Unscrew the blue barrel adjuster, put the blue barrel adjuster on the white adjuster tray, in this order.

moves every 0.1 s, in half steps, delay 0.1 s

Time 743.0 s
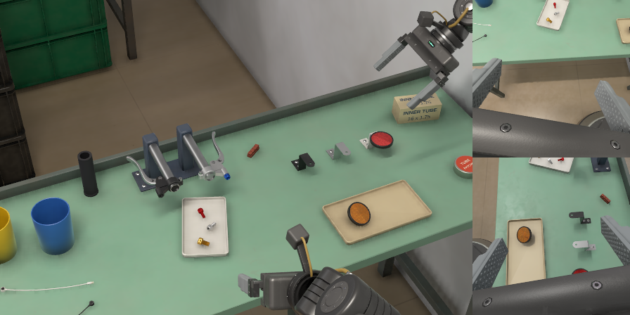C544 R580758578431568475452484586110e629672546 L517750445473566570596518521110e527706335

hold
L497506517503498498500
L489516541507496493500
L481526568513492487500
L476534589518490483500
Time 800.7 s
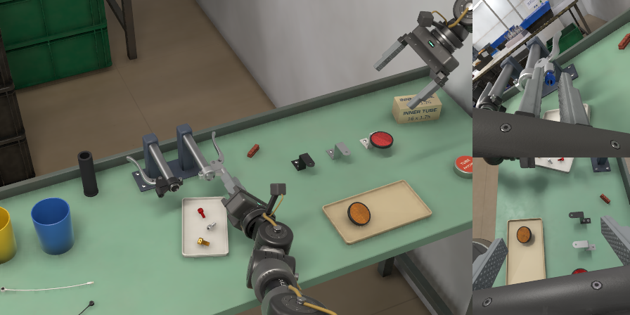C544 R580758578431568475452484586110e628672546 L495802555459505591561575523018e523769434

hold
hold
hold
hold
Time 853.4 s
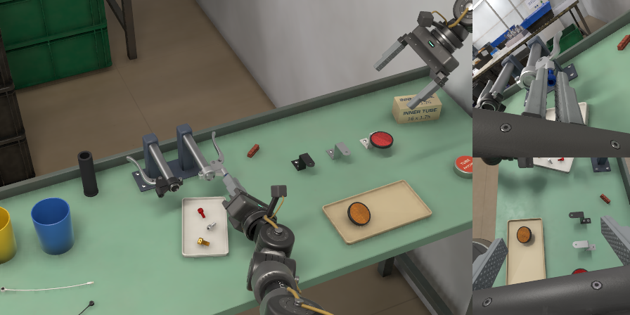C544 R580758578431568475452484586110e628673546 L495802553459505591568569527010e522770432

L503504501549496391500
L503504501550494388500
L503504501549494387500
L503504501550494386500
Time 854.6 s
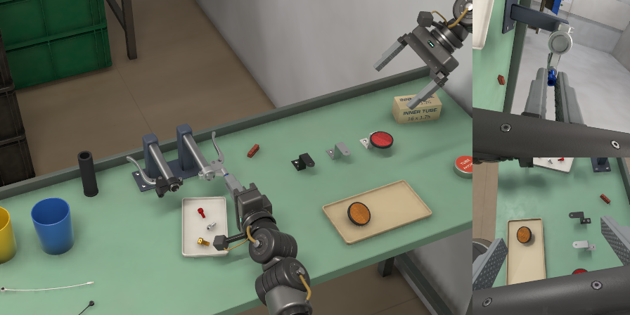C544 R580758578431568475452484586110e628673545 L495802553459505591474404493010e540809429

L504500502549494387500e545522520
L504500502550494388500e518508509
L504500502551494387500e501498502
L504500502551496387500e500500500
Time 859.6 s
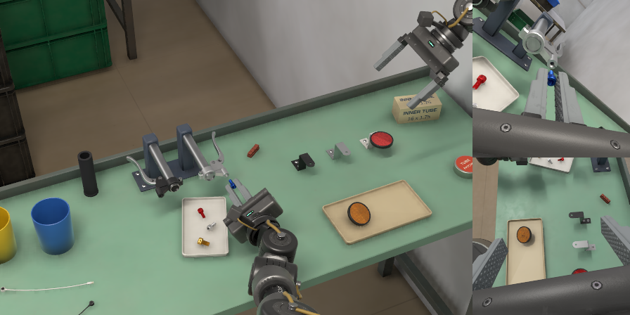C544 R580758578431568475452484586110e628672546 L497803550459508591580455540010e520767429

L471532486463496499500
L458534485460496498500
L449536486458496499500
L445538487458496499500
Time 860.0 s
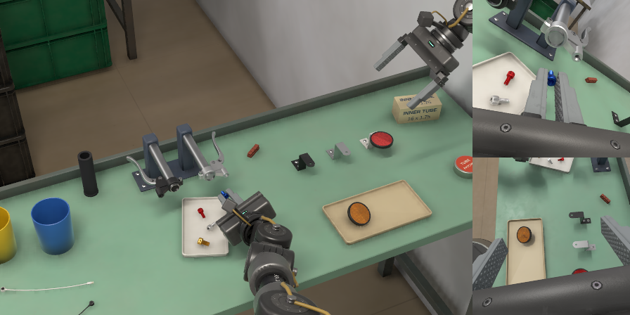C544 R580758578431568475452484586110e628672546 L492809547457528586580468550010e519760429

L447538490457496498500
L448536492457494498500
L455532494458494499500
L469528497464496500500
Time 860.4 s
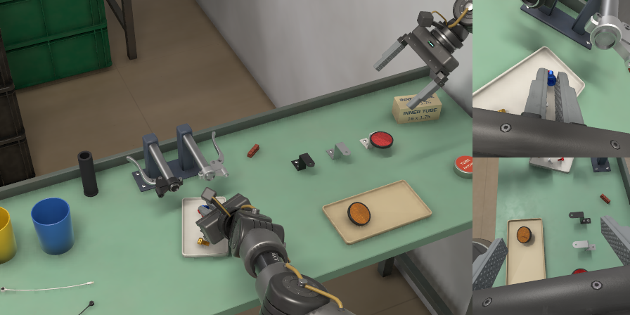C544 R580758578431568475452484586110e628672546 L481816545456551574579483559010e524757436

L482522498471496500500
L493514497483498500500
hold
hold
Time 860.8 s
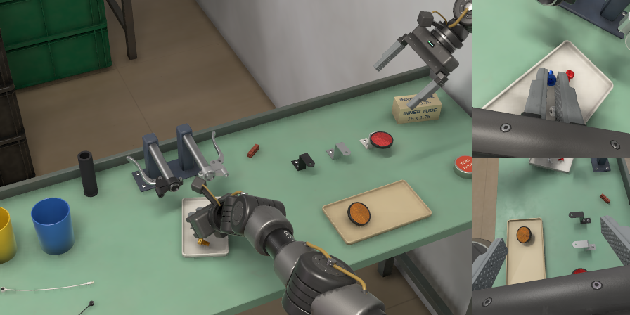C544 R581758578431568475452484586110e628672546 L477821544454565561577496563010e534759447

hold
hold
L499510496
L498520489
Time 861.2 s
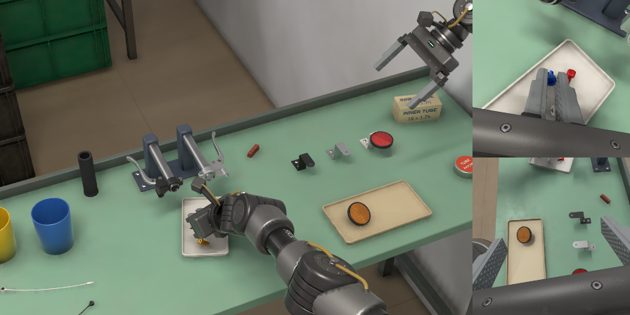C544 R580758578431568475452484586110e628672546 L476821544454565560577496563010e535760448

L498522489
L498516494
L499508498
L500504500500500500511
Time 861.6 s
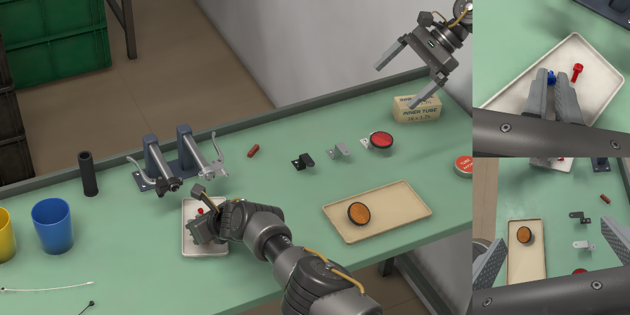C544 R580758578431568475452484586110e628672546 L476825543454565561577496563010e533761446

hold
hold
hold
hold
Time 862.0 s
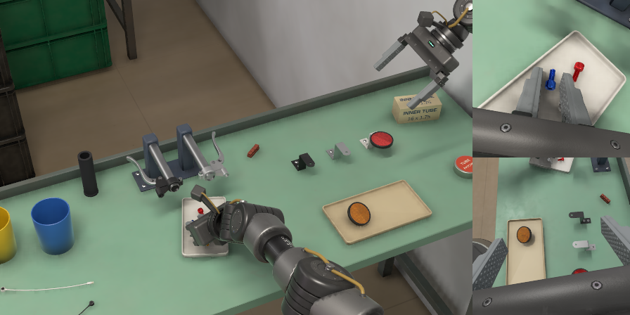C544 R580758578431568475452484586110e628672546 L476825543454565561578496563021e533762446

hold
hold
L508484487e471480476
L520464472500500500533e447456451
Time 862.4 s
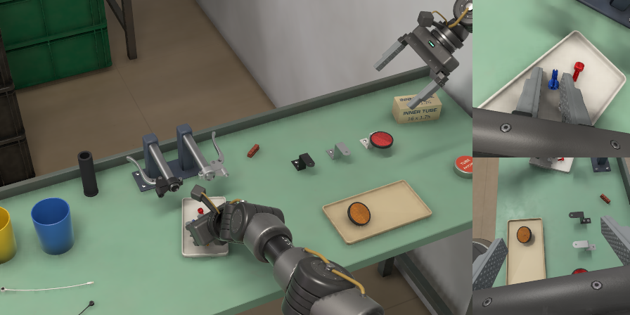C544 R580758578431568475452484586110e628672546 L476825543454565561577496563021e533762446

L533438456e436428432
L544422443500500500500
L544424443
L536436454
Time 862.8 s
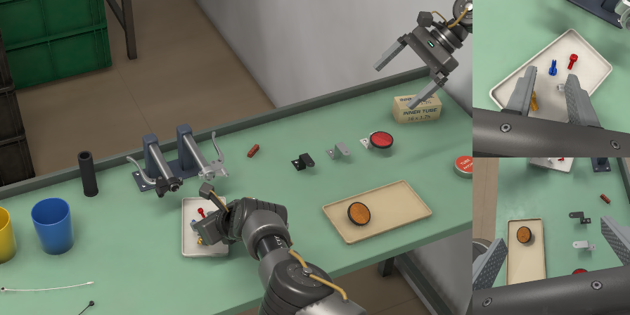C544 R580758578431568474452484586110e628673546 L482815535454565560577496563041e522750434

L522462473
hold
L502498499
hold
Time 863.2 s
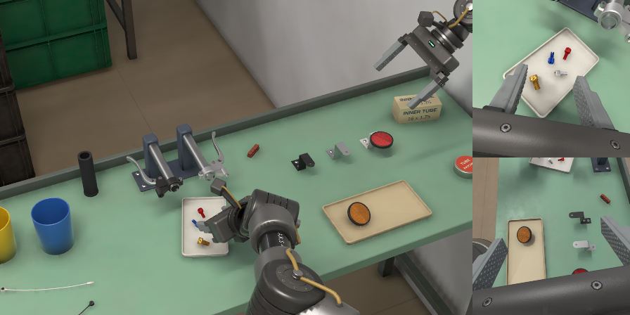C544 R581758578431568475452484586110e628673546 L487806529454565560577496563054e518741427

hold
hold
hold
hold
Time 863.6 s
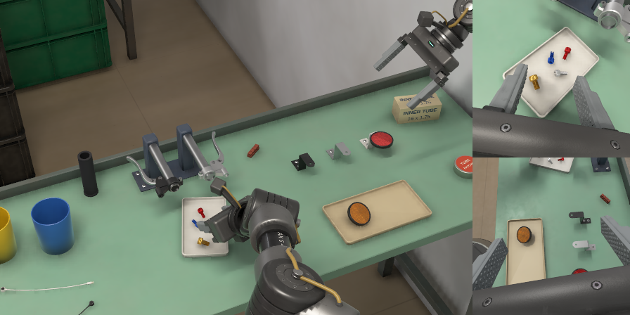C544 R580758578431568475452484586110e628673546 L487806529454565560577496563054e518741427

hold
hold
hold
hold
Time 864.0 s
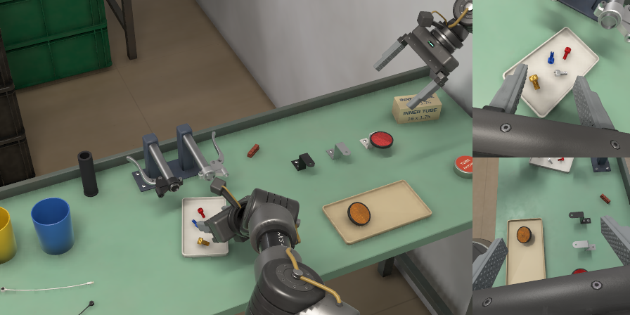C544 R580758578431568475452484586110e628673546 L487807529454565560577496563054e518741427

done
